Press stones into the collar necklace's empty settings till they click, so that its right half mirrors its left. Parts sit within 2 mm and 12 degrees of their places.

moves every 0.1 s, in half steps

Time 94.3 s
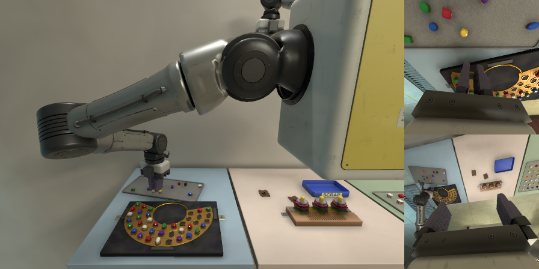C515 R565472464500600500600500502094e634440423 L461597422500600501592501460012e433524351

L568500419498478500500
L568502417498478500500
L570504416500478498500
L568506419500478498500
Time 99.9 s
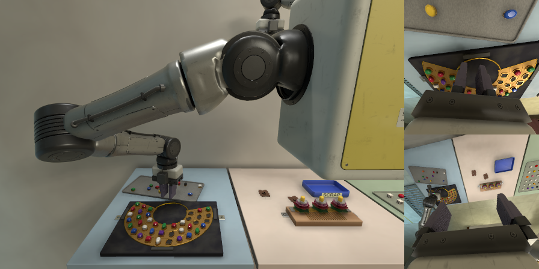C515 R565472464500600500600500502094e634440423 L470598417500600500595500468021e433525350

L446504589502520502500
L444506589502520502500
L446508589500522500500
L446508587500522500500
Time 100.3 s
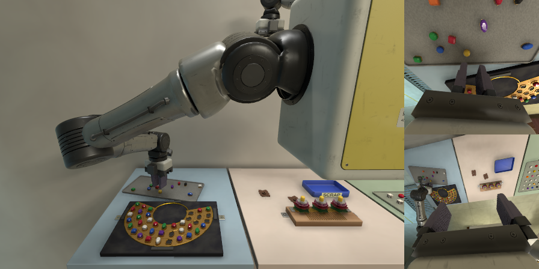C515 R565472464500600500600500502094e634440423 L459600436501600500589499454021e438532360

L450510583500522502500
L456512572500520502500
L469514554502516502500
L478514535502512502500
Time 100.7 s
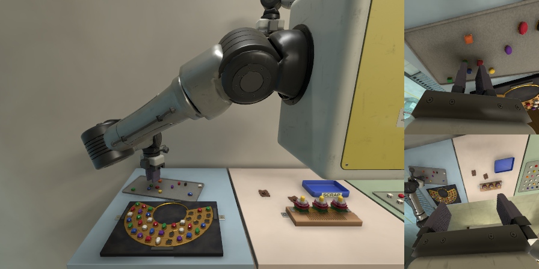C515 R565472464500600500600500502094e634440423 L449602451501600500581499441021e444537372

L487518517
L496520504
L500514500
hold
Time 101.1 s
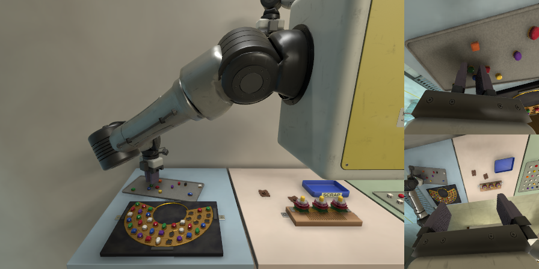C515 R565472464500600500600500503094e634440423 L448605453500600500579500439021e446539374

hold
hold
L500510498
L500520498
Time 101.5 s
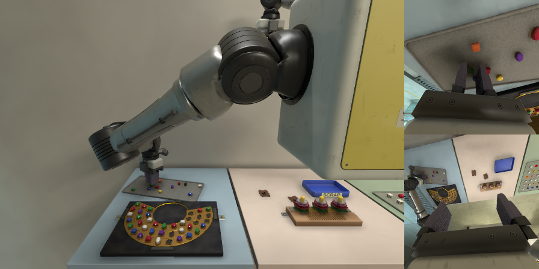C515 R565472464500600500600500503094e634440423 L448606453500600500579500439021e446539374

L502520500
L502512500
L500504500
L498502500
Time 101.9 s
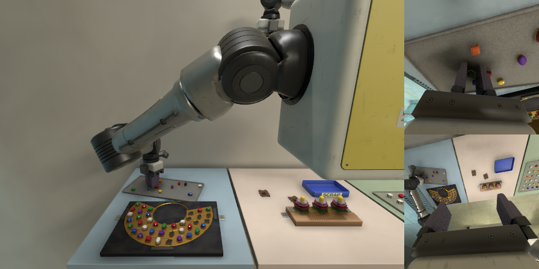C515 R565472464500600500600500502094e634440423 L448609453500600500579500439021e447540374

L500500500500500500479
L500500500
hold
hold
hold
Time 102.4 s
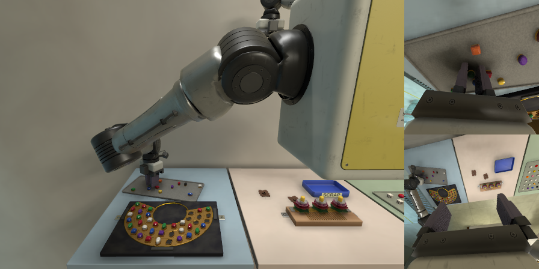C515 R565472464500600500600500502094e634440423 L448609453500600500579500439014e447540375

hold
hold
hold
L500482500
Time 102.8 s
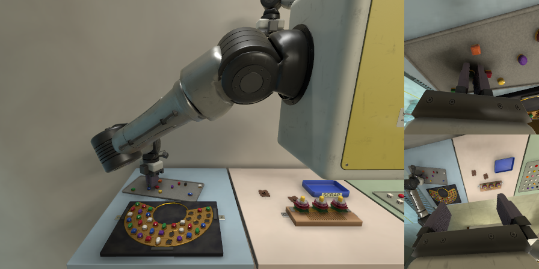C515 R565472464500600500600500502094e634440423 L448609453500600500579500439013e447540375

L502464498
L513462483
L530470462
L551478435
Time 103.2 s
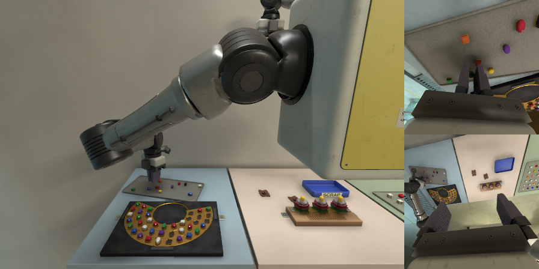C515 R565472464500600500600500503094e634440423 L452601448499600501579501439013e443537370

L564482419500498500500
L570486410
L570488410498498498500
L572492410
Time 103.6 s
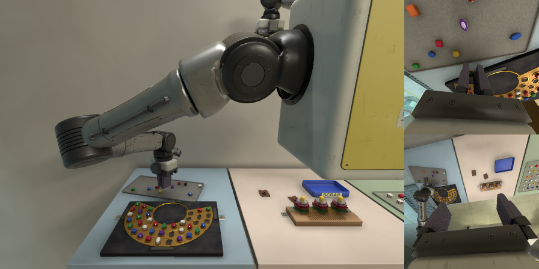C515 R565472464500600500600500502094e634440423 L467598429499600500580501440013e437531358

L572496410500498498500
L572498410
L572500410
L572502410498498498500
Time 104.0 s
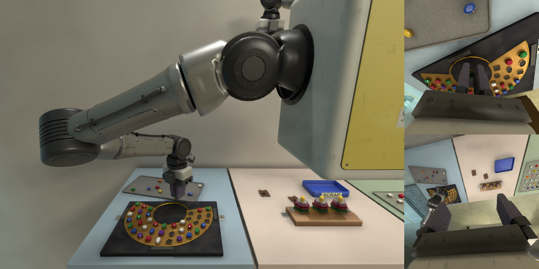C515 R565472464500600500600500502094e634440423 L482597410500600501581501441013e434527350

L570504412
L564508419500498500500
L557512429500498500500
L543514446
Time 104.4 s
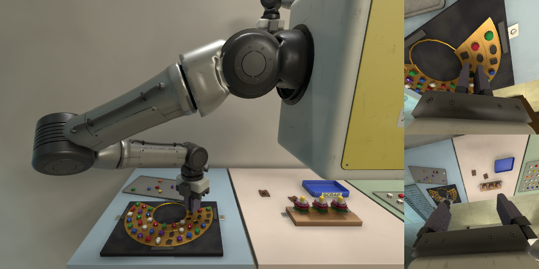C515 R565472464500600500600500502094e634440423 L496599394500600501582500442013e434529345

L528518465
L513520483
L506520494
L500512500
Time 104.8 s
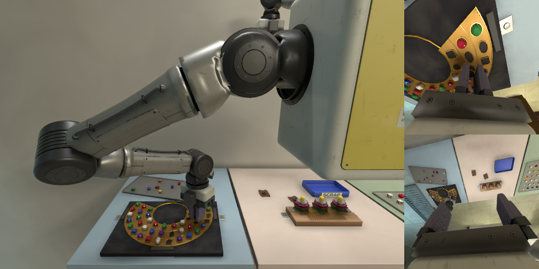C515 R565472464500600500600500502094e634440423 L499603390500600500582500442013e436533343

hold
hold
hold
L500504500
L500510500
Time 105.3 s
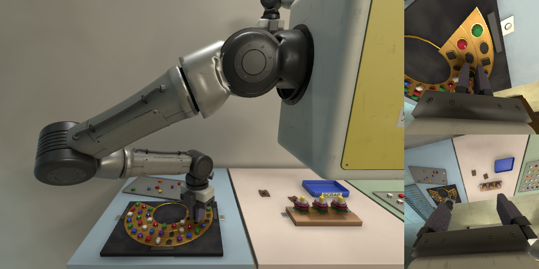C515 R565472464500600500600500503094e634440423 L498604391500600500582500442013e436533343

L502512500
L502508500500500500510
L500504500500500500504
hold
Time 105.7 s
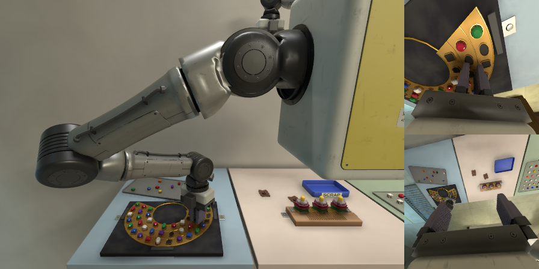C515 R565472464500600500600500502094e634440423 L498605391500600500582500442013e437534343

hold
hold
hold
L500498500
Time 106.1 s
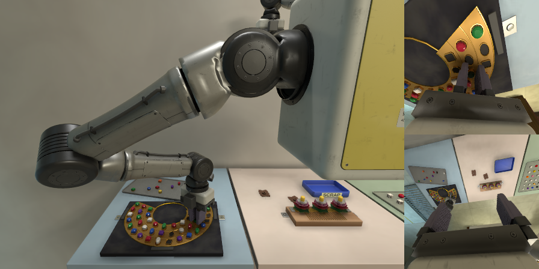C515 R565472464500600500600500502094e634440423 L498605391500600500582500442017e437534343

L500490500
L500480500
L500484500
hold
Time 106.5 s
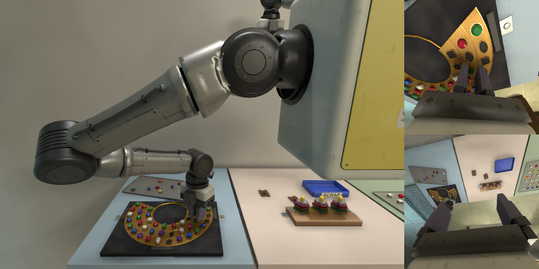C515 R565472464500600500600500502094e634440423 L498603391500600500582500442017e436532343

hold
L500500500500500500483
hold
hold
hold
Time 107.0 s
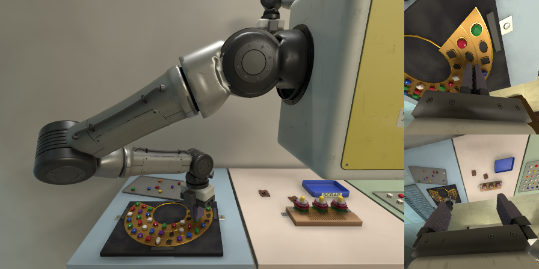C515 R565472464500600500600500502094e634440423 L498603391500600500582500442000e436532343

hold
hold
L500502500
L500506500
L500514500
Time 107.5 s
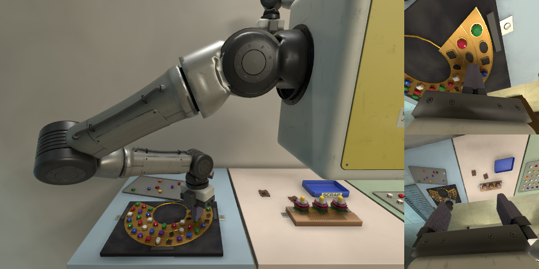C515 R565472464500600500600500502094e634440423 L498603391500600500582500442000e436533343

L500520500
L500522500
L500526500
L500530500
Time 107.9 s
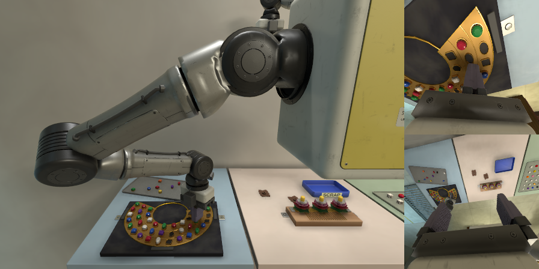C515 R564472464500600500600500503094e634440423 L498604391500600500582500442000e437533343

hold
hold
L500502500
L498476502502500500521
L485468517502506500500
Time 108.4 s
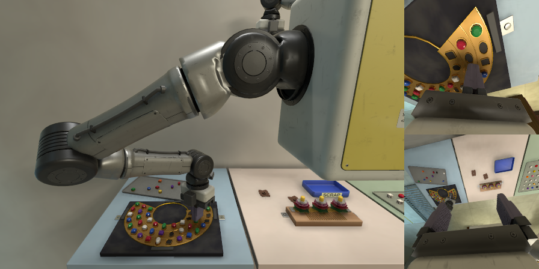C515 R565472464500600500600500502094e634440423 L499602391500600500582500442000e436532344

L466474534500512500500
L449486557500516500500
L435492571500520500500
L430496578500522500500
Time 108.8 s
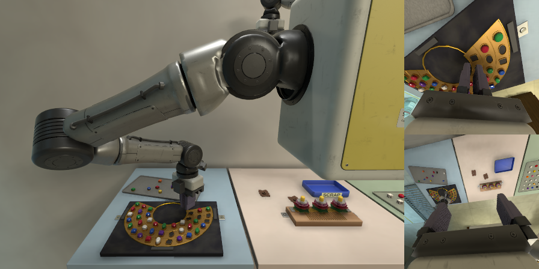C515 R565472464500600500600500503094e634440423 L488599401500600500575500433015e433526347

L426498578500522500500
L428500576502520500500
L428502578502520500500
L430504578500522500500
